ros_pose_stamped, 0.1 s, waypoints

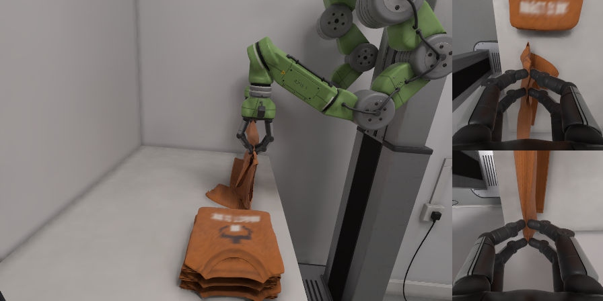R 343 -227 199, 0 0 -100, 100 0 0, 0, tips 18 -9 144, 18 7 143, -18 8 144, -18 -8 144. L 353 186 199, 0 0 -100, 100 0 0, 0, tips 19 9 144, 18 -6 143, -18 -8 143, -18 8 143. Base. Camera 406 918 435, 3 -95 -32, -100 -6 7
right_pose: {position: {x: 0.3425, y: -0.2269, z: 0.1991}, orientation: {x: 0.707, y: 0.707, z: 0.001, w: 0.002}}
right_gripper: {position: 0.0004}
right_thumb: {thumb_x: 0.0182, thumb_y: -0.0095, thumb_z: 0.1439}
right_index: {index_x: 0.0184, index_y: 0.0069, index_z: 0.1431}
right_middle: {middle_x: -0.0184, middle_y: 0.0082, middle_z: 0.1435}
right_ring: {ring_x: -0.0184, ring_y: -0.0081, ring_z: 0.1435}
left_pose: {position: {x: 0.3529, y: 0.1864, z: 0.1987}, orientation: {x: 0.706, y: 0.708, z: 0.000, w: 0.001}}
left_gripper: {position: 0.0000}
left_thumb: {thumb_x: 0.0185, thumb_y: 0.0091, thumb_z: 0.1436}
left_index: {index_x: 0.0184, index_y: -0.0061, index_z: 0.1426}
left_middle: {middle_x: -0.0184, middle_y: -0.0077, middle_z: 0.1429}
left_ring: {ring_x: -0.0184, ring_y: 0.0075, ring_z: 0.1433}
base: {forward: 0.0000, left: 0.0000, turn_left: 0.000}

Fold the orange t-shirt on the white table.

right_pose: {position: {x: 0.3422, y: -0.2271, z: 0.1983}, orientation: {x: 0.707, y: 0.707, z: 0.000, w: 0.002}}
right_gripper: {position: 0.0000}
right_thumb: {thumb_x: 0.0182, thumb_y: 0.0157, thumb_z: 0.1288}
right_index: {index_x: 0.0184, index_y: -0.0264, index_z: 0.1199}
right_middle: {middle_x: -0.0184, middle_y: -0.0261, middle_z: 0.1202}
right_ring: {ring_x: -0.0184, ring_y: 0.0265, ring_z: 0.1202}
left_pose: {position: {x: 0.3539, y: 0.1862, z: 0.1991}, orientation: {x: 0.706, y: 0.708, z: 0.000, w: 0.001}}
left_thumb: {thumb_x: 0.0185, thumb_y: -0.0140, thumb_z: 0.1295}
left_index: {index_x: 0.0184, index_y: 0.0266, index_z: 0.1203}
left_middle: {middle_x: -0.0184, middle_y: 0.0258, middle_z: 0.1200}
left_ring: {ring_x: -0.0184, ring_y: -0.0270, ring_z: 0.1200}
base: {forward: -0.0003, left: 0.0000, turn_left: 0.000}
